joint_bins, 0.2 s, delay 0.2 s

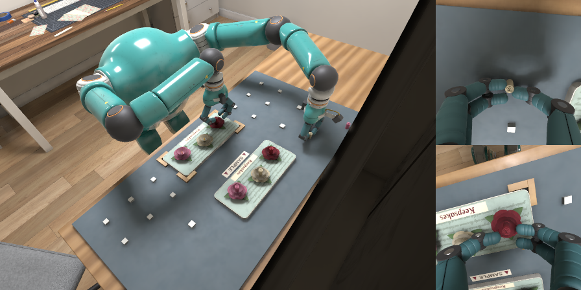R joints 133 38 -70 103 106 -96 8, 407 46 55, 0 1 -100, 4 100 1, 22, tips 0 -20 129, 12 19 130, -12 18 130. L joints 132 59 -94 62 -72 89 -50, 654 240 18, 0 1 -100, 17 -99 -1, 5, tips 0 14 130, 12 -10 131, -12 -8 130. Torso joints 319. Base. Camera 947 -353 715, -52 37 -77, 65 76 -7

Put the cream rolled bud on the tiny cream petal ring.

129 128 129 127 129 126 128 44 128 128 128 128 128 128 128 128 128 128 128 128 128 128 128 128 6 128 128 128 128 128 128 128 128 128 128 128 128 128
